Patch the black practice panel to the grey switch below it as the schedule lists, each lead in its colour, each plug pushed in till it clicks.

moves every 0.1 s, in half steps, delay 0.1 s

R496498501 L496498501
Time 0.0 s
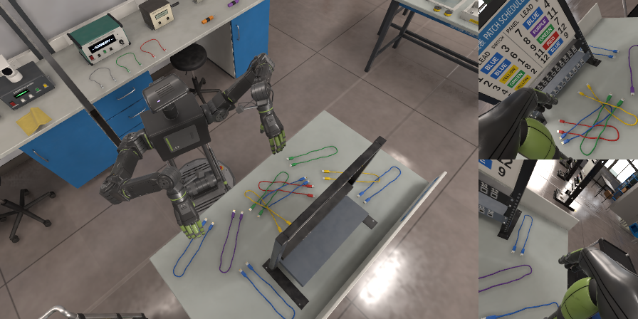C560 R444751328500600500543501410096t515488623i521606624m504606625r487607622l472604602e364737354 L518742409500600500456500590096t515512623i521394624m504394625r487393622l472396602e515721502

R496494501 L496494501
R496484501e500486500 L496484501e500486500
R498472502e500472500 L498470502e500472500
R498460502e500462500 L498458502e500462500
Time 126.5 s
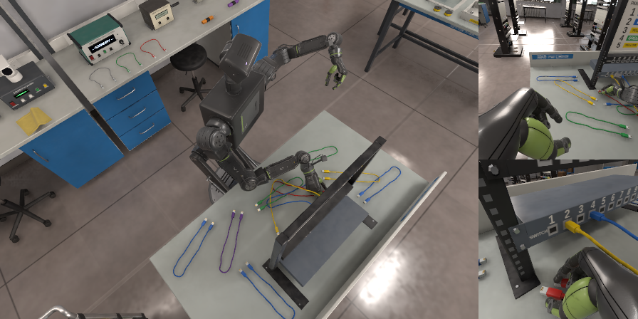C560 R593826384565575489485499401013t515526624i517565624m507543574r490540566l479539560e493799390 L604759503458577452425500566014t515473625i515433626m506456574r490460566l478461559e546761564

hold
R496510501i497505502
R494500501t500505500i498500501
R494500501i499498500
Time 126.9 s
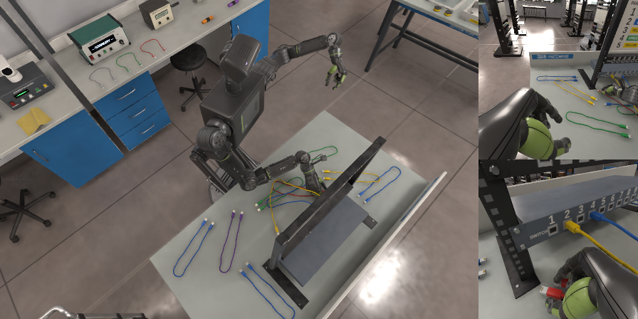C560 R593825385564576490485499401013t515527624i516566626m507543574r490540566l479539560e493799390 L604759503457576452425500566014t515473625i515433626m506456574r490460566l478461559e546761564

R494502499t500505500i500495500
Rt500504500i500495500e501498494
Rt500504500i500495500
R496502501t500504500i500494500
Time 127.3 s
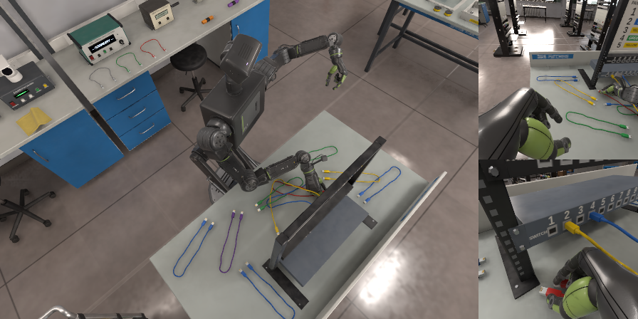C560 R592825384564576490485500401005t515533624i516561626m507543574r490540566l479539560e493799389 L604759503457577452425500566014t515473625i515433626m506456574r490460566l478461559e546761564

Rt500504500i500495500
Rt500501500i500498500
Rt500506499i501494498m500500499r500500499l500500499
Rt500508498i501493498m500500497r500500497l500500497
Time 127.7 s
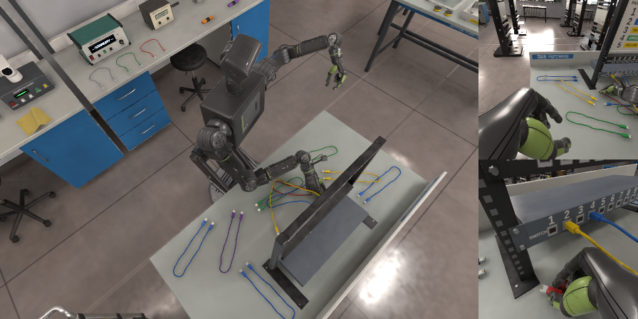C560 R592825384564576490485500401000t516536624i516557626m507543574r490540566l479539559e493799389 L604759503457577452425500566014t515473625i515433626m506456574r490460566l478461559e546761564

R496502499i501493498
R496506499t500505498m500500497r500500497
R496514499t499504498m500500497r500500497l501501498
R496520499t499503499m500500497l501501498
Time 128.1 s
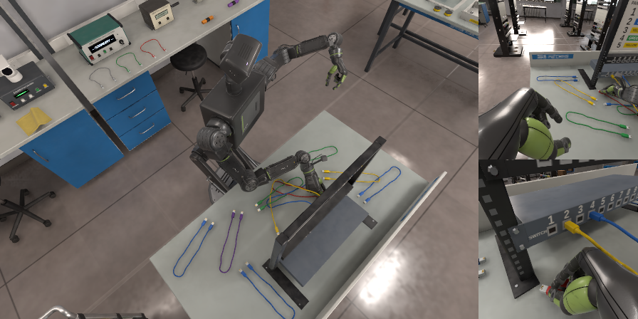C560 R592825384564576490485500401000t517540623i517553625m507543570r490540562l479540556e493799389 L604759503457577452425500566014t515473625i515433626m506456574r490460566l478461560e546761564

R496524501m500500497r500500497l501501498
R498526502m500500497r500500497l500500498
hold
Rm500501498r499501498l500500498
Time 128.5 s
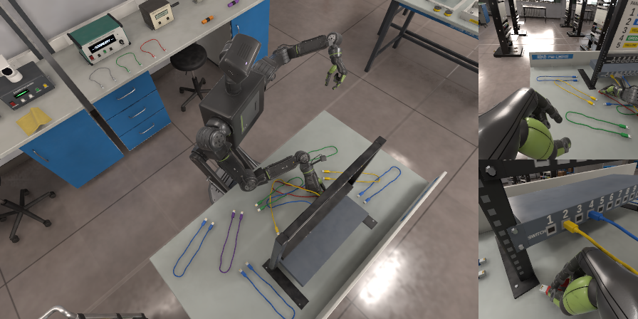C560 R592825384565575490485500401000t517541623i517553625m507544566r490541558l479541553e493799389 L604759503458577452425500566014t515473625i515433626m506456574r490460566l478461559e546761564

hold
R498522500t498504499i500495498m500501498l500501499
R498512500t498505498i500494497r500501499l500501499
R498502500m500500498l500501499
R498500500r500501499
Rt500508497i502490496r500501499
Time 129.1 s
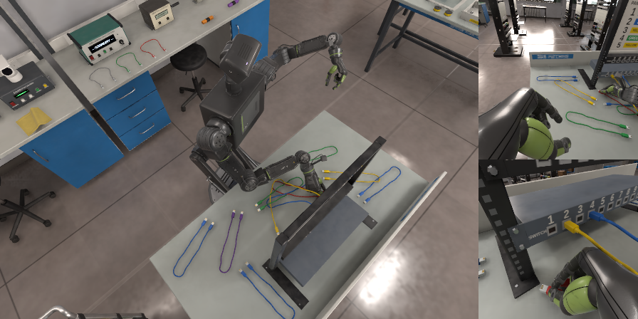C560 R592825384564576490485500401000t517541623i516554624m507545564r490542557l478542552e493799389 L604759503457576452425500566014t515473625i515433626m506456574r490460566l478461559e546761564

Rt500512496i502487495
Rt500512495i502486494r500501499
hold
Rt499506497i501493497m500500502r500500502l501499501
Rt499495500i500505500m500497504r500497504l501498505
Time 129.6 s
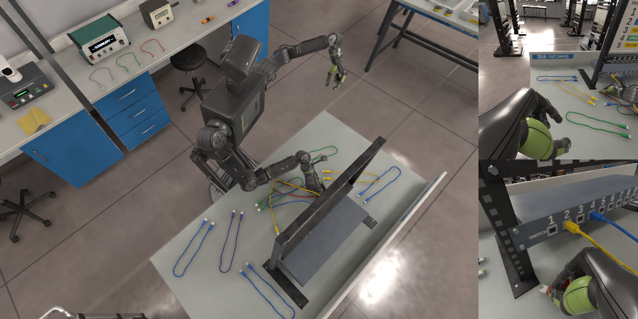C560 R592825384564576490485500401000t517540623i516553624m507545564r490543556l478542552e493799389 L604759503457577452425500566014t515473625i515433626m506456574r490460566l478461559e546761564

R496500501t499487501i499513501m500499506r500498508l501498507
Rt498485502i498515501m500500505
Rt498485502i498513501m500500504r500500505l500499504
Rt499494501m500500502
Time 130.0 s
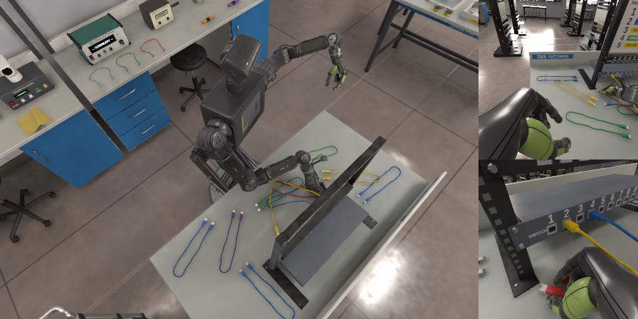C560 R592826385563577490485500401013t515527624i515567625m507543570r490541564l479539559e493799390 L604759503457577452425500566014t515473625i515433626m506456574r490460566l478461559e546761564

Rt500499500i500502500m499500502r500500502
Rm499500502r500500501
hold
Rt500501500i500499500m500500502
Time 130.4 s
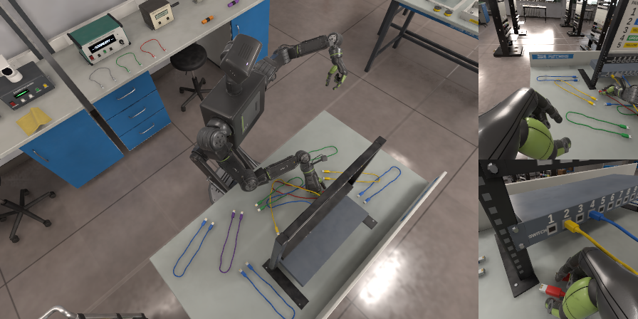C560 R592826385563577490485500401015t515526624i515569625m506543572r490540566l479539560e493799390 L604759503457577452425500566014t515473625i515433626m506456574r490460566l478461559e546761564

Rm500501502
hold
Ri500499500
hold
R498492500
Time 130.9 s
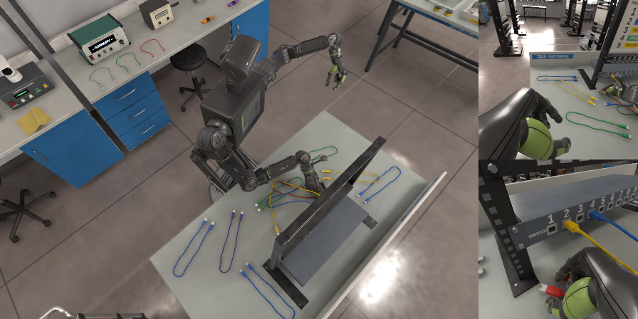C560 R592826385563577490485500401015t515526624i515568625m506544574r490540566l479539560e493799390 L604759503457577452425500566014t515473625i515433626m506456574r490460566l478461559e546761564

R496484499
R491474503
R483468506
R470468512500500498500
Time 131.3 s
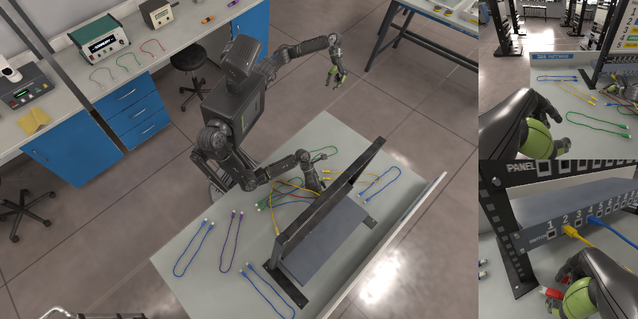C560 R590821385563577490485500401015t515526624i515568625m506544574r490540566l479539560e493799389 L604759503457577452425500566014t515473625i515433626m506456574r490460566l478461559e546761564

R463474517e483506495
R467484515
R478490509
R490494502
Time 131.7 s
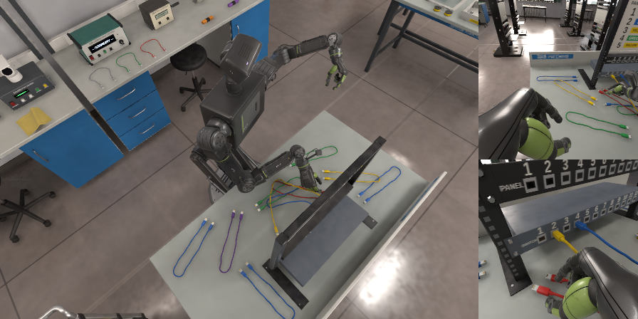C560 R584817388564576491485500401015t515526624i515568625m506544574r490540566l479539560e489800389 L604759503457577452425500566014t515473625i515433626m506456574r490460566l478461559e546761564

R496496501
R498498500
hold
R498500498
R507508493
R520518489498502500500
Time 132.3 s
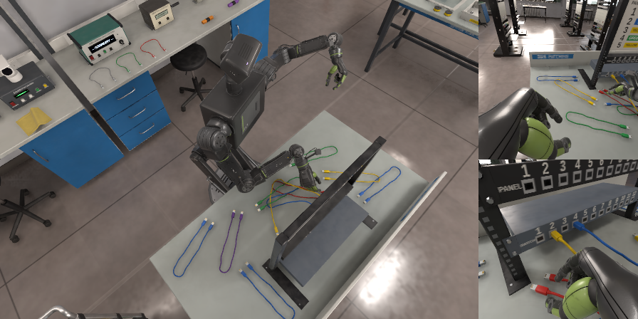C560 R584817388564576491485500401015t515526624i515568625m506544574r490540566l479539560e489800389 L604759503457577452425500566014t515473625i515433626m506456574r490460566l478461559e546761564

R531528482
R538536479500502500500
R528534486e525486494
R513528492500502500500e520486485
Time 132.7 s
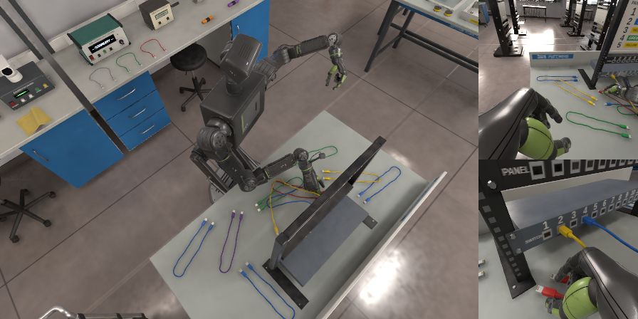C560 R591824385564576489483500401015t515526624i515568625m506544574r490540566l479539560e494798389 L604759503457577452425500566014t515473625i515433626m506456574r490460566l478461559e546761564

R503520494e510492489
R496514497
hold
R496508499
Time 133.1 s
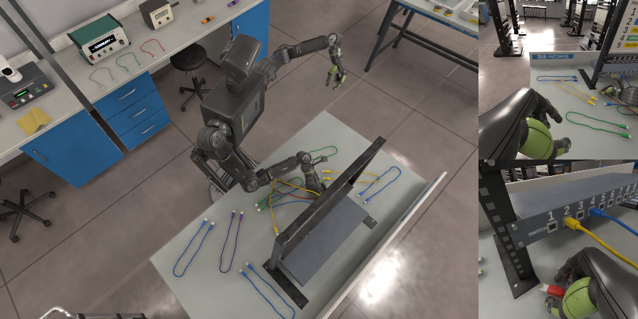C560 R593827384564576488483500402014t517527624i516568625m506544574r490540566l479539560e495797387 L604759503457577452425500566014t515473625i515433626m506456574r490460566l478461559e546761564

Rt498503499i500497499
Rt498509498i500492498m500500497r500500498l500501498
Rt499513497i501488497r500500497l501500497
R494500499t498510497i500492498m500500497
R490494500t498504499i500497500m500500497r500500497l501501497
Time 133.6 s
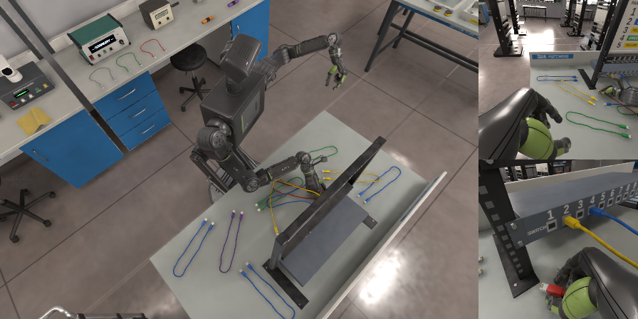C560 R593828384564576488483500402003t518534623i516560623m506544571r490540564l479539557e495797387 L604759503457577452425500566014t515473625i515433626m506456574r490460566l478461559e546761564

Rt498495502i499505502m500500497r500500497l501500497
R496494499t499493502i499506502m500500497l500501498
Rm500500501r500501500l500500501
Rt499502500i500497500r500501501
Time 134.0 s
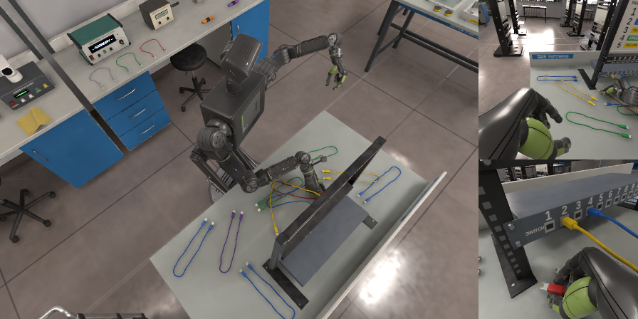C560 R592827384563576488483499402009t516530624i515565625m506544568r490540561l479540555e494798387 L604759503457577452425500566014t515473625i515433626m506456574r490460566l478461559e546761564

Rm500500501l500500501
Rt500506499i501494499m500500499r500500499
Rt500505499i501495499m500500498l500500499
Rt500505499i500495499m500500498r500501498l500501498
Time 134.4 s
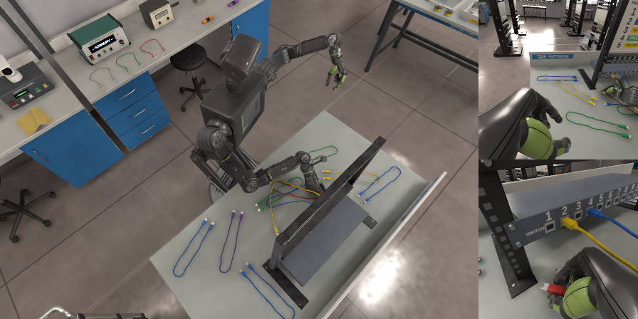C560 R592827384563576488483500402004t515534624i516561625m506544569r490541561l479540556e494798387 L604759503457577452425500566014t515473625i515433626m506456574r490460566l478461559e546761564

Rt500502500i500498500
R498500500
R498504500t500503499i500497499
R498508500r499499500l500499501
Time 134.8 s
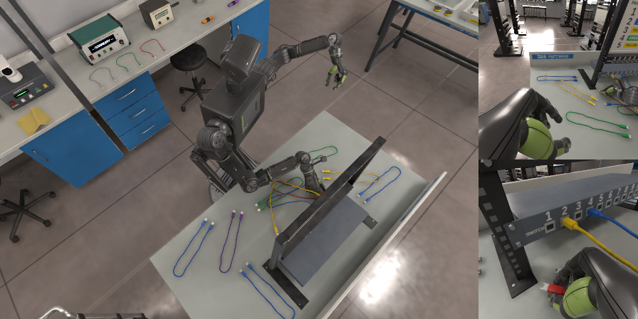C560 R592827384564576488483499402003t516534624i516561625m506544567r490542560l479541554e494798387 L604759503457577452425500566014t515473625i515433626m506456574r490460566l478461559e546761564

R496510499m500500501
R496512499i501496499
Rt499503500l501500500
Rt499504500i501495499m500500499r500501499l501501499
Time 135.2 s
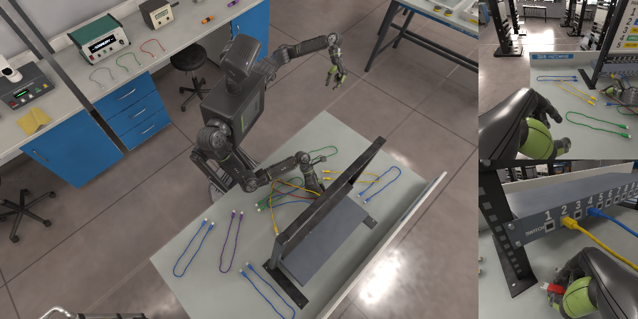C560 R592828384564576488483499402002t517535623i516561625m506544568r490541560l478540555e494798388 L604759503457577452425500566014t515473625i515433626m506456574r490460566l478461559e546761564

Rt498505499i500494498m500501498
Rr500501498l500501498
R498508498t498508497i501489496m500500498
R498504498t499514495i503484494m500500498
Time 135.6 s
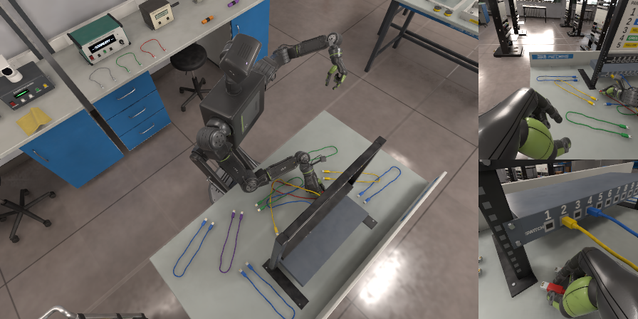C560 R592827384564576488483500401002t517536624i516561625m506545566r490542559l478541553e494798388 L604759503457577452425500566014t515473625i515433626m506456574r490460566l478461560e546761564

R498500498m500500498r500501498l500500499
Rm500501498l500501498
hold
hold
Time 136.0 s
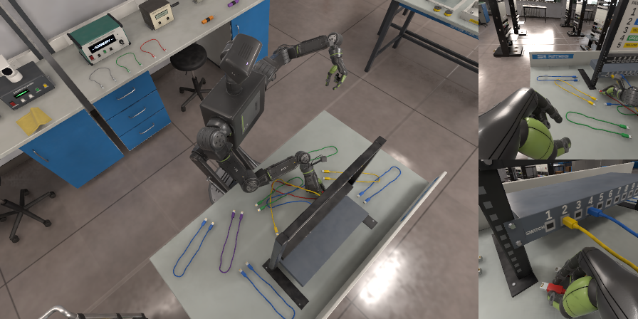C560 R592827384564576489483500401001t516536624i517560625m507545564r490543557l478542552e494798388 L604759503457576452425500566014t515473625i515433626m506456574r490460566l478461559e546761564

hold
R493496503
R489490508
R481478519500498500500t500512496i501488496m500500499r500500499
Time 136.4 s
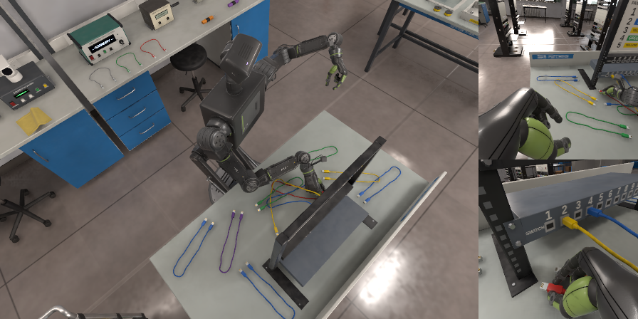C560 R591827385563576489483500402001t515536624i517560625m507545564r490543556l478542551e494798388 L604759503457577452425500566014t515473625i515433626m506456574r490460566l478461559e546761564

R476466527500496500500t501507498i500493498
R478448535500490500500t501505499i499494499e499500496
R488436539500484500500e505496491
R496436542500476500500t501506498e509494491
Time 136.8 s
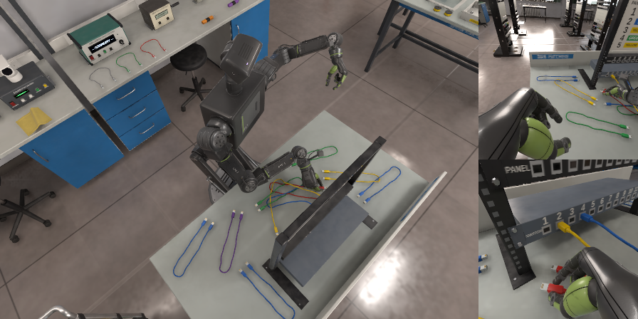C560 R587818392564576492488500401002t515535624i516560625m507545563r490543556l478542551e493798387 L604759503457577452425500566014t515473625i515433626m506456574r490460566l478461559e546761564

R499446546500470500500t502508497i502491497
R501468549500468500500t501507498i501493497
R500492553500466500500t501505499
R498508556502466500500i501494498m500500501r500500501
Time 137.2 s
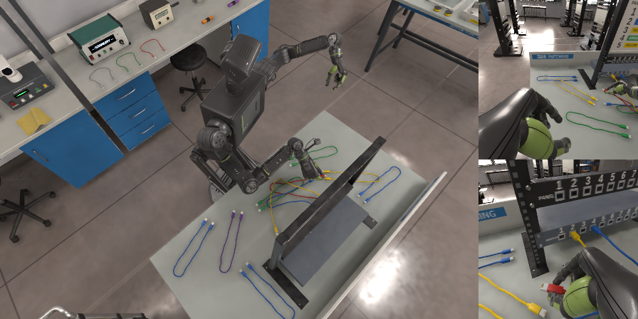C560 R587810403564577506510499401002t515535624i516560625m507545563r490543556l478542551e493798385 L604759503457577452425500566014t515473625i515433626m506456574r490460566l478461559e546761564

R496514556502464500500t501506498
R496518556500464500500e492500487
R498518554500466500500t501508497
R498512550502468498500t501506498
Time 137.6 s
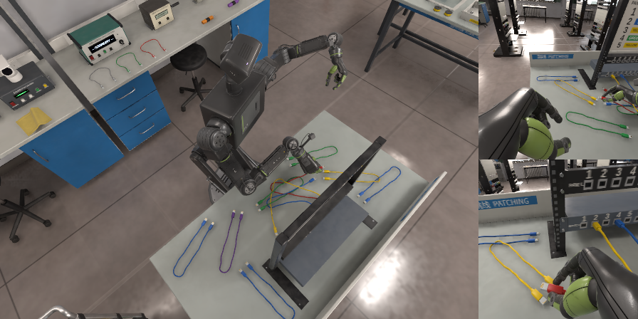C560 R587813416560577522536499407002t515535624i516560625m507545563r490543557l478542551e490799383 L604759503457577452425500566014t515473625i515433626m506456574r490460566l478461559e546761564

R497512546502470500500
R497522534500478500500
R497534520500486500500l501499501
R497542508e490502497
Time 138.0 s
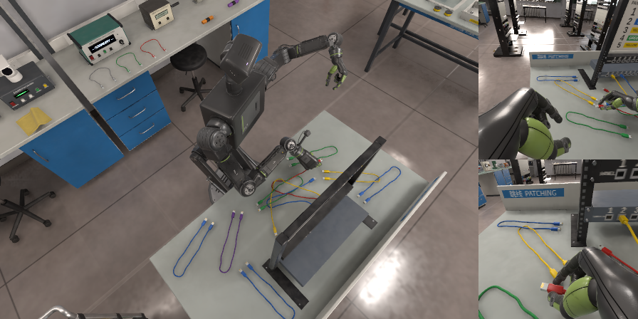C560 R587818425554577533553500415002t515535624i516560625m507545563r490543557l478542551e489799383 L604759503457577452425500566014t515473625i515433626m506456574r490460566l478461559e546761564

R498544502
R498538498
R498528498
R498516498
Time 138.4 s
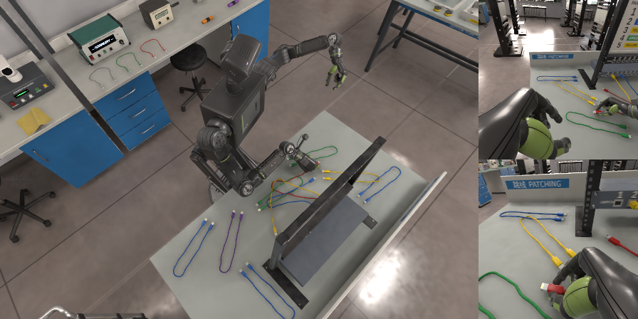C560 R587827426554577534554500416002t515535624i516560625m507545563r490543557l478541552e487800383 L604759503457577452425500566014t515473625i515433626m506456574r490460566l478461559e546761564

R498510500
R496510499t500507498i501492497
Rt500509498i501490497r500500499l500501499
Rt500510497i501488496
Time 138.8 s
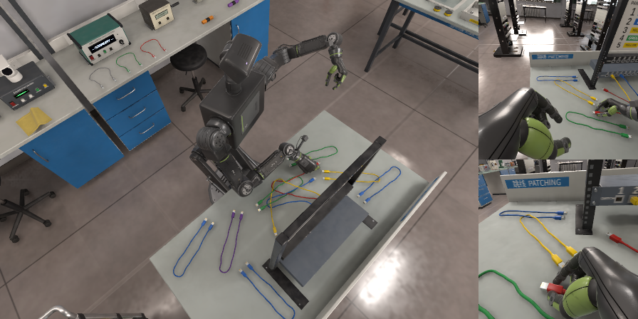C560 R587828426555576535554500416002t517536623i516560625m507545563r490543557l478541552e487800383 L604759503457577452425500566014t515473625i515433626m506456574r490460566l478461559e546761564

Rt500512497i502487496m500500499
R498510498t500509497i501489497
Rt500503499i500496499m500500499
Rt500499500i500501500m500500501
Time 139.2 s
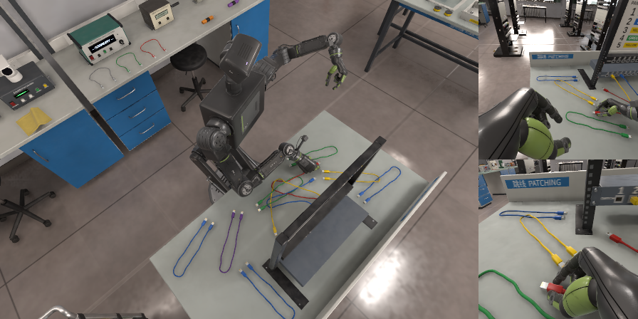C560 R587828426555576535554500416001t517536624i516560625m507545563r490543556l478542551e487800383 L604759503457577452425500566014t515473625i515433626m506456574r490460566l478461559e546761564

Rt500497500i500504500m500500501
Rt500495500i500506500
Rt499496500
Ri499506501
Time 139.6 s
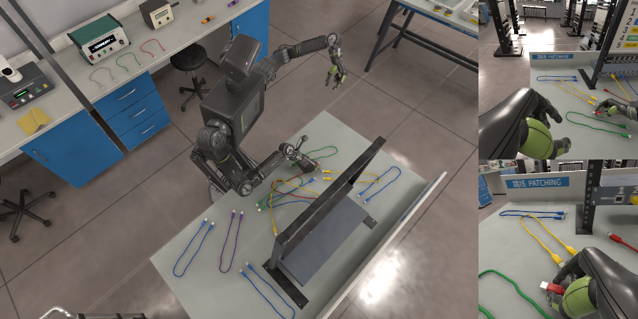C560 R587828426554576535554500416004t518534623i517561624m507545563r490543556l478542551e487800383 L604759503457577452425500566014t515473625i515433626m506456574r490460566l478461559e546761564

Rt498496500i499506501
Ri499507502
Rt497496501i499508502
Rt497496501i499509502
